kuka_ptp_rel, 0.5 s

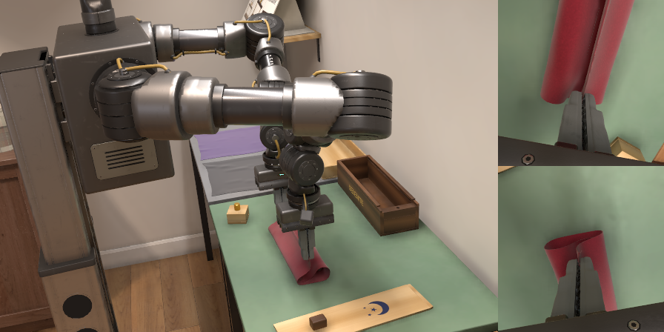R joints 90 30 -119 126 -66 -17 96, 380 -215 66, 0 0 -100, -100 6 0, 2. L joints 89 -5 -114 103 -67 -6 104, 391 -7 66, 0 0 -100, -100 5 0, 2. Torso joints 781. Base. Camera 41 -1227 749, 20 89 -40, 96 -27 -10

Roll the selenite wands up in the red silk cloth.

R: PTP_REL {A1 -0.65, A2 -0.26, A3 0.62, A4 -11.41, A5 2.07, A6 4.55, A7 -10.23}
R: GRIP(0.7)
L: PTP_REL {A1 -0.18, A2 -0.46, A3 -2.32, A4 -11.71, A5 2.98, A6 4.53, A7 -10.29}
L: GRIP(0.7)
